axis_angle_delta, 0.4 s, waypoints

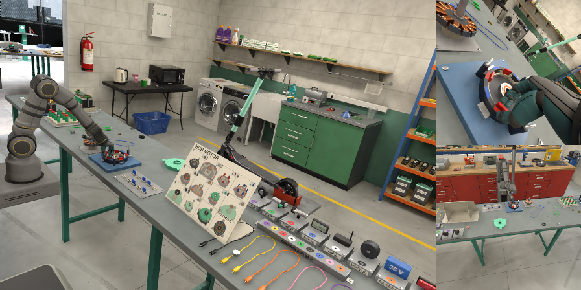R 475 52 54, 4 3 -100, 95 31 4, 15, tips 13 25 104, 19 53 106, 6 53 105. Base. Camera -276 -1400 773, 70 62 -34, 69 -70 15

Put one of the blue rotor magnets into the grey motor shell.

position: 0.2 -0.7 3.4; rotation: -0.03 -0.01 -1.00 0.5; gripper: 1.3; thumb: 0.0 0.1 0.0; index: 0.0 0.0 0.0; middle: -0.1 0.0 0.0
